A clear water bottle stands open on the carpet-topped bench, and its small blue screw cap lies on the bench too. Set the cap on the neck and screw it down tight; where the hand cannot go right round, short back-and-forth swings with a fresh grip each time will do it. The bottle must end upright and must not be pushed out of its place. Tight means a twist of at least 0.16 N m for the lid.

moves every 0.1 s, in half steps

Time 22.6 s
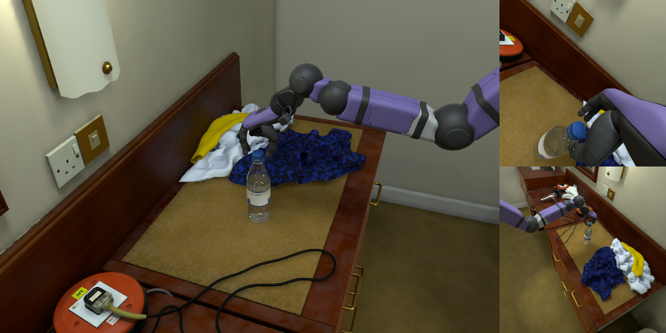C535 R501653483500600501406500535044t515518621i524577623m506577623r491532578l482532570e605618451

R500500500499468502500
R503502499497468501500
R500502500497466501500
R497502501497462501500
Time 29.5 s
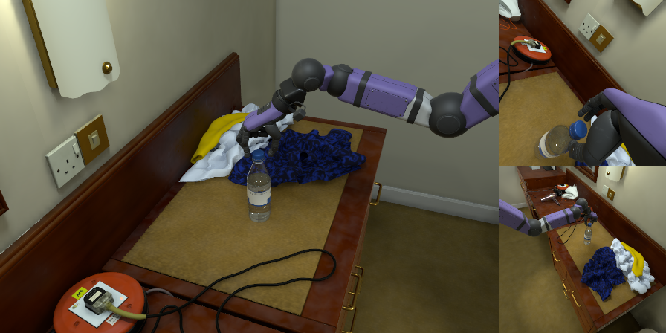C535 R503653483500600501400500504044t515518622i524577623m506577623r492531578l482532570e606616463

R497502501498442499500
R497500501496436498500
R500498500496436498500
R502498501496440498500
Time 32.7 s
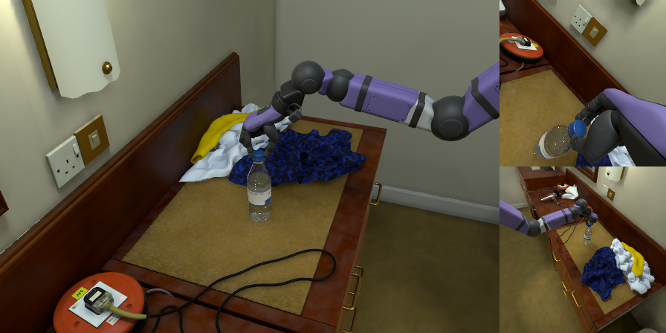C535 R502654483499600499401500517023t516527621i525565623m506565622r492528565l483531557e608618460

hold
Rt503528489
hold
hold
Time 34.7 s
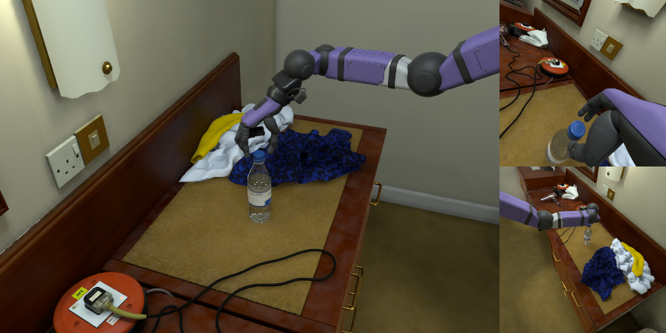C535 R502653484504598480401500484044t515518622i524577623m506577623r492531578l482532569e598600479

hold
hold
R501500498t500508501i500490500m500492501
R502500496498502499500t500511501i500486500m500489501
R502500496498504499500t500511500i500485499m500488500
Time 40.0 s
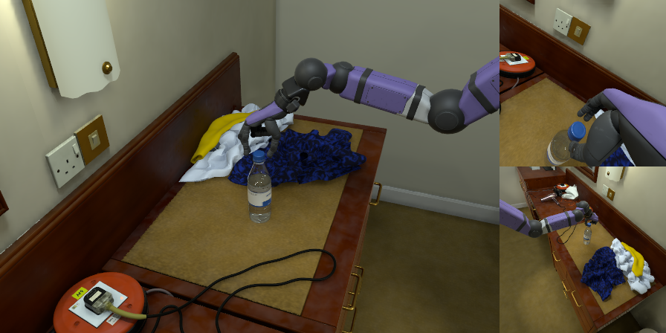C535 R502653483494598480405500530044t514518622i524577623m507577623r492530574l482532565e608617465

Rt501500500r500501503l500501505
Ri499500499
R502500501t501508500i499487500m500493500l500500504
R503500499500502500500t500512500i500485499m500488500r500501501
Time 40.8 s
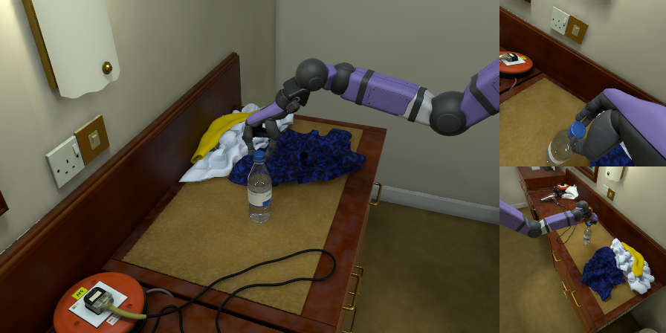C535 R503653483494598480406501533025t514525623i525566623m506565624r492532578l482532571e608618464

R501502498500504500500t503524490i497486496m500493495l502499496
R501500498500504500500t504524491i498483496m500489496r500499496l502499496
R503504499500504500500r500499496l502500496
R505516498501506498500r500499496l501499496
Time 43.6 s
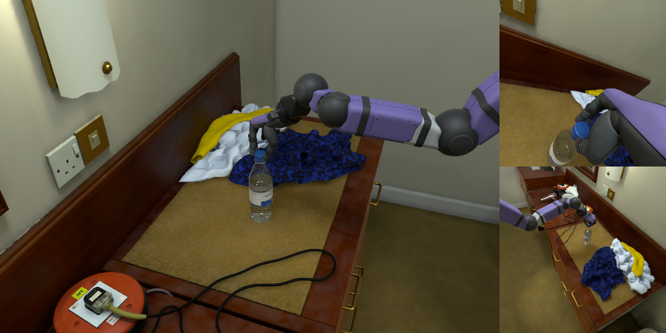C535 R503655483484598487436500577021t507528620i524562623m506566622r492529564l483531556e604619446

R510526494499510497500
R510526494497508496500
R510526494497508496500
R510526494499508497500
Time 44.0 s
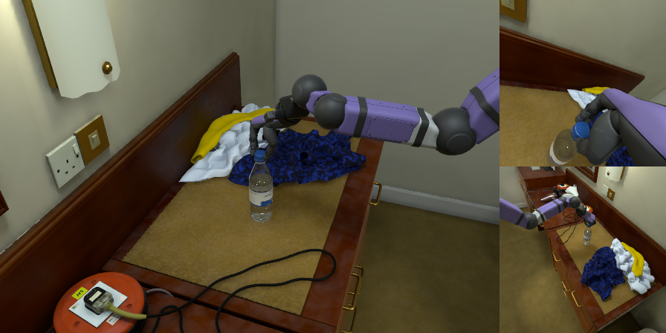C535 R503655483484598488443500582021t506528620i524561623m506567622r492529564l483531556e603617445

hold
hold
hold
hold
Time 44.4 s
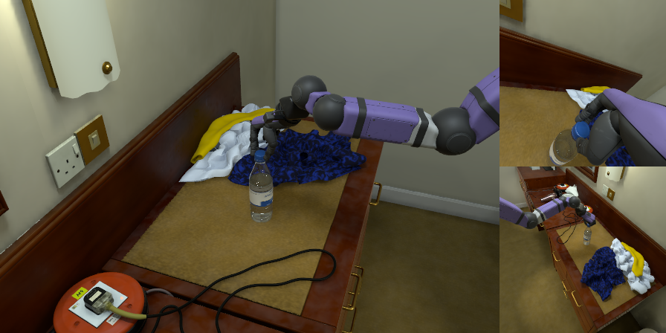C535 R503655483483598489444500583021t506528620i524561623m506567622r492529564l483531556e602617444

R504508497498486499500t507517496i498491498m499492498r500500499
R501492503498474499500t500501500i500499500m500501500r500501500l499500500
R503492504499478502500t499499500i500501500m500502500r499500500l499500500
R499494502499484502500t499499499i500503500m501503500r499500500l501500500
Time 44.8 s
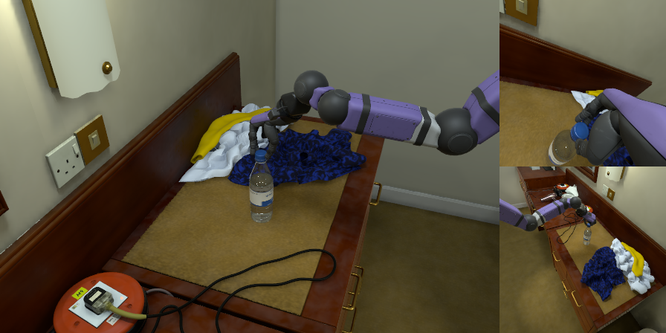C535 R503654483485598486434501575025t505525621i524563623m506568622r492529564l482531556e605619447

R499496502499478502500t500498499i500504500m500503500r500499500l501500500
R497496505501470503500t503494500i500512500m500508500r500500503l501500502
R503500504500468500500t507491501m500509501r500501505l500500507
R500500500500468500500t509493501i500509499m500505500r500501506l500500510
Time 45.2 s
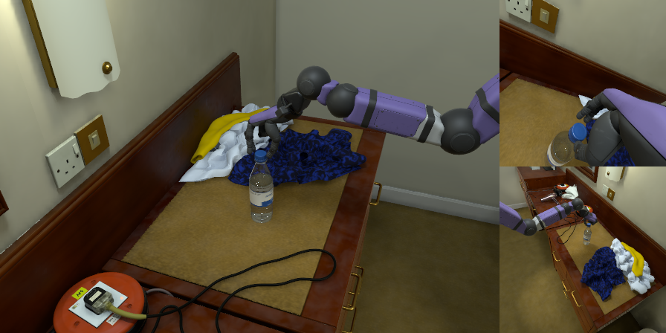C535 R503653483488598484420501560040t508520621i524573623m506576622r492529567l482531558e609622452

R497498501499468502500t507497501m500501500r500500503l500501510
R500502500497466501500t503501501r500500506
R501500503497466501500l500502504
R499500502498464499500r500501503l500501502
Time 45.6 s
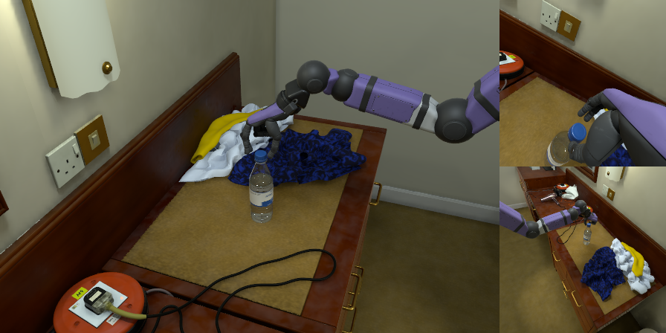C535 R503653483492598481408500539045t514517622i524577623m506577622r492530575l482532568e610619462

R499502502498464499500r500501502l500501502
R499500502497466501500r500501502
R499500502497466501500
R497500501500464500500l501500501
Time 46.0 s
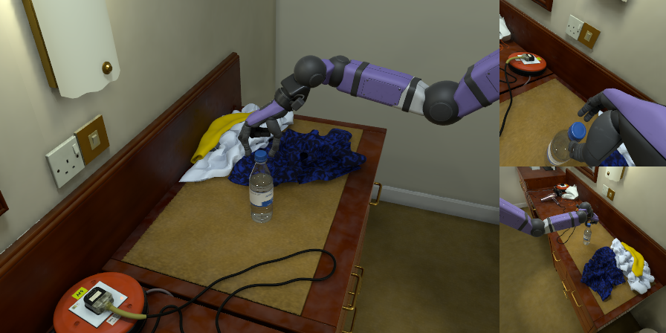C535 R503653483498598480401500514044t514518622i524577623m506577622r492531577l481533569e605612470

R497498501500464500500l501500501
R500500500498466499500
R499500502498466499500l500500501
R497500501500464500500
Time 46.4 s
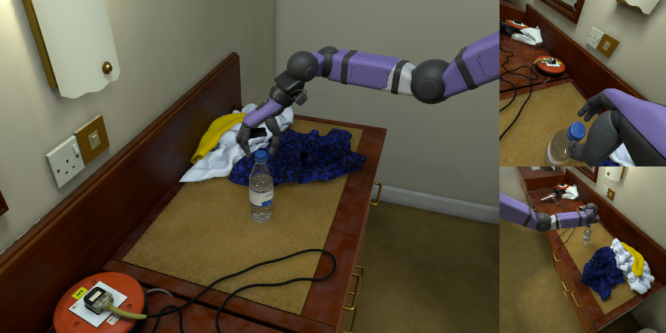C535 R503653483503598480401501487044t514518622i524577623m506577622r492531578l482532570e599602478

R499500502500466500500
R500500500498468499500
R500498500498478499500
hold
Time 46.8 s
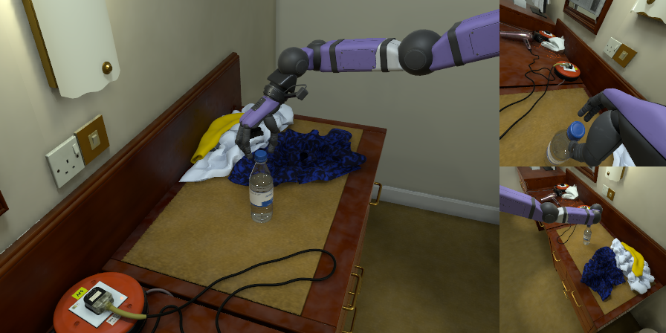C535 R502653483508598480406501465044t514518622i524577623m506577622r492531578l482532570e592589484

R501502498500498500500
hold
hold
R504500497500502500500t501502500i500498500m500498500
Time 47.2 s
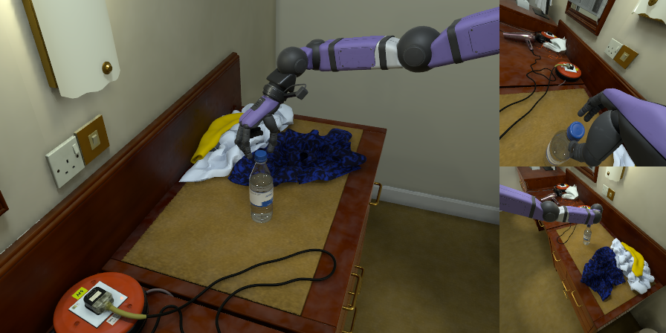C535 R503653483508598481407500464044t514518622i524577623m506577622r492531578l482532570e592588484

R507500495500504500500t501511500i500489500m500490500
R506502497500506500500t500512500i500488500m500489500
Rt500511500i500489500m500489500
R500500500500504500500t500505500m500496500
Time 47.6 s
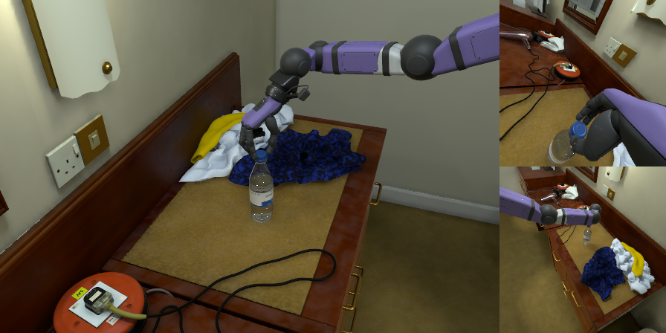C535 R504653483507598480406500467026t515526623i524566623m506568623r492531578l482532570e594592483

R500500500500506500500t501512496i499498499m500495498r500500498l501500499
Rt503525490i498493498m499489495r500499496l501499496
R500502500500504500500t504533484i497487496m499484492l502499496
R503512499498506499500t504530486i497485496r500499496l502499496
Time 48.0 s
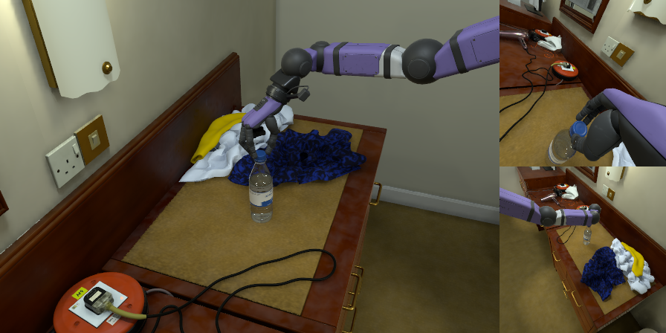C535 R503653483506598480404500471023t515529622i524567623m506569623r492530575l482531567e595595482

R509522496499506497500t504531486i497482495m500479492r500499496l502500496
R511524497499504497500r500499496l501499496
R512526495499506497500t503531486m499481493r500499496l501499496
R512528495500514496500t503533485r500499496l500499496
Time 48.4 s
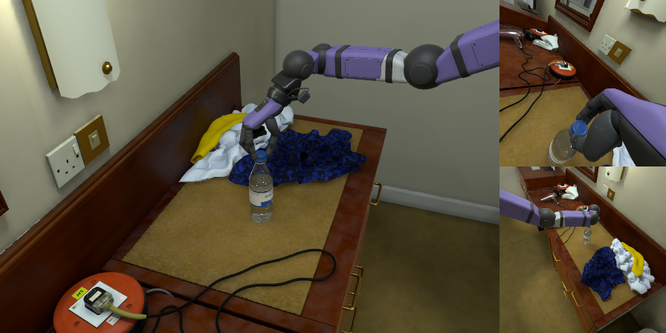C535 R504654483505598479403500474023t516529622i524566623m507567622r492529572l484531563e597598481

R513528493500524496500r500499496
R512526495500530496500r500499496l500500498
R514526496500532496500r500500496l501501498
R514526496500532496500
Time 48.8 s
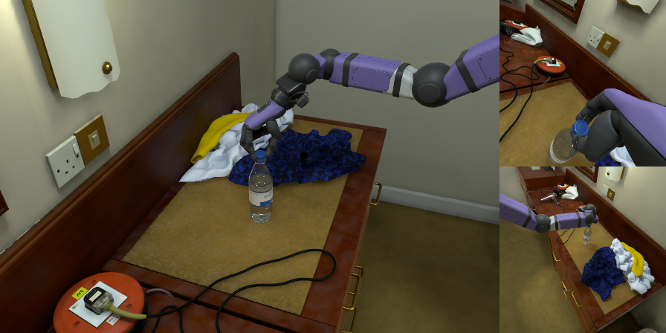C535 R504654482502598479400500491022t513529621i524565623m506568622r492528567l483530559e602607475

R515526494499532497500
R515528494497520496500t506532485r499500497l500500499
R515528494498508495500
R511526497
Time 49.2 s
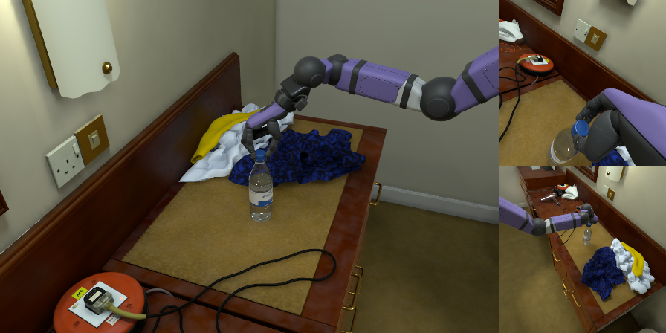C535 R504654482498598479400500509022t512530621i524565623m506569623r492528565l483531557e606612471

R513526493
hold
hold
hold
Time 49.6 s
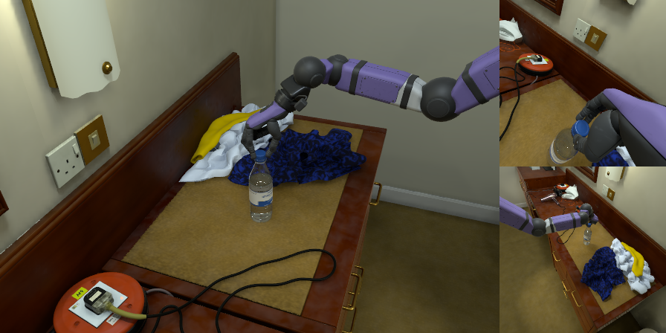C535 R504654482498598479400500509022t512530621i524565623m506569623r492528564l483531556e606612471

hold
hold
R513530493
R516536493498502495500
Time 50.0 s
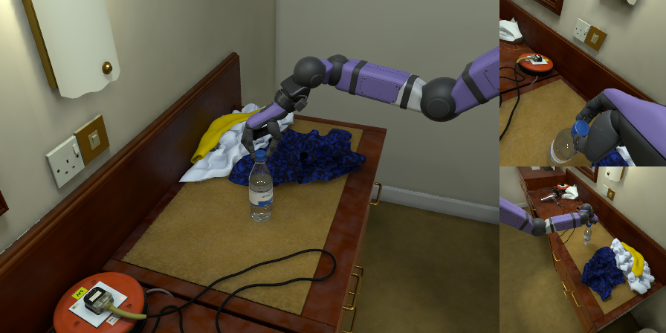C535 R504654482498598479400500509022t512530621i524565623m506569623r492528564l483531556e606612471

R516538491498504495500
R518540492
R518540492
hold
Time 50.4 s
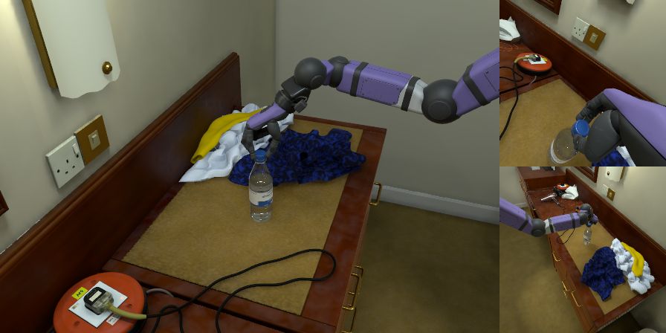C535 R504655482498598479401500511022t512530621i524565623m506569623r492528564l483531556e606613470

hold
R518540492497510494500
R518540492498520492500
R518540492499526493500
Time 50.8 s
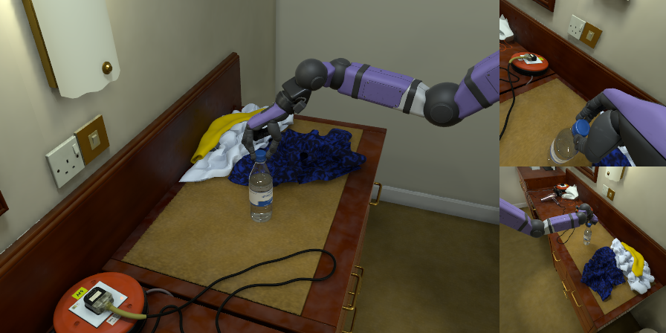C535 R504655482497598479402501518022t511530621i524565623m506569623r492528564l483531556e607615468

R518540492499526493500
R518540492498522495500
R517540494498516495500
R519540495498510495500
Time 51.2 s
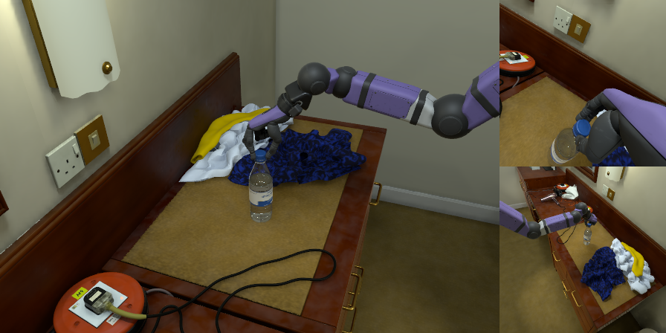C535 R504655482494598480405500532021t508530620i524564622m506570623r492528564l483531556e610619463

hold
hold
hold
R517540494499510493500
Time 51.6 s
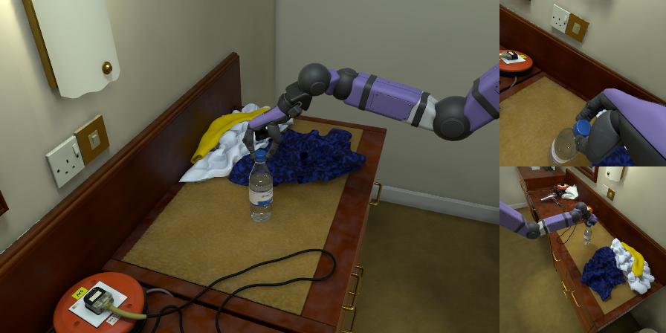C535 R504655482493598480406500534021t509531620i524564622m506570623r492528564l483531556e611620463

R517540494499516493500
R516536491498518495500
R506518497499518497500t506527488i499490497r500501498
R507516495499512497500
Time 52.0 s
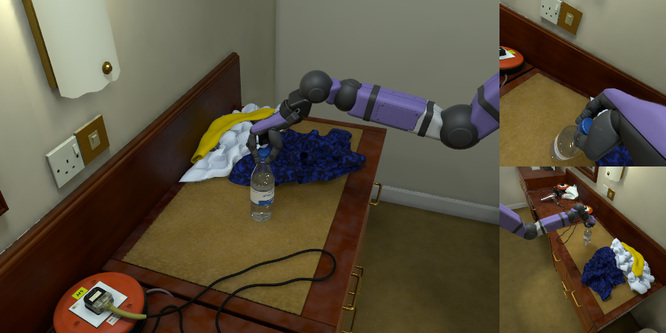C535 R505659482492598481411502545013t514535620i522558621m506567622r492528564l483531556e613623457

Rt503525488i499493498
hold
hold
R501508498500498500500t502520491i499495498m499485494r500500499
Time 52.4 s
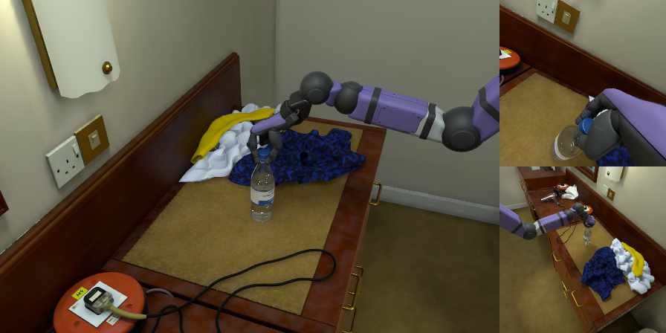C535 R505659481492598482412501547013t514535620i523558621m506567622r492529564l483531556e613623456

R497502501502496501500t501507498i500498500m500495499
R495500504500496500500t500499500i500501500m500501500r499500500
R494498506500496500500t500498500i500501500m500502500r499500500
R496496507500496500500t500498500i500502500m500503500r500500499
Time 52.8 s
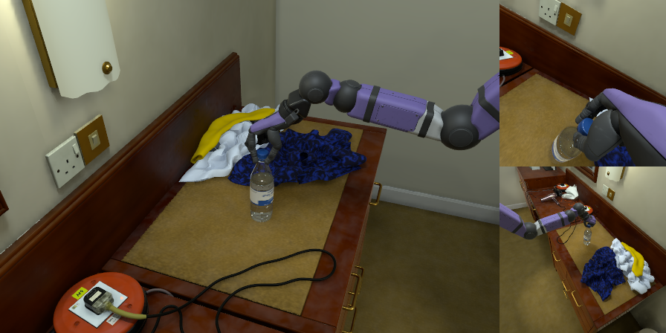C535 R504658482492598482411500545017t514532620i523560622m506569623r492529564l483531556e612622458

R497490505500496500500t500497500i500503500m500504500r500500499
R495468504t501484501i501516501m500511500r500500504l500499505
R500446500t501479501i501524501m500513500r499502510l500500508
R508424498503498504500t501484501i500518501m500509500l500500508
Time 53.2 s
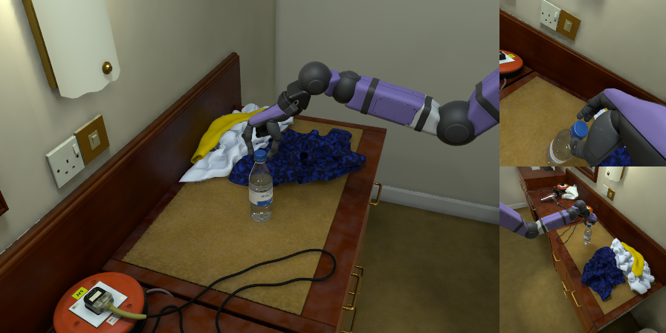C535 R504651483492598482410500543044t515519621i524575623m506580623r492529569l483530560e611621460

R522420494506498510500t500493500i500508500r500501505l500502508
R539442487511500517500t500499500r500501503
R556472478517498523500i500499500r500501503l500501505
R566486475519498527500r500501503l500501502
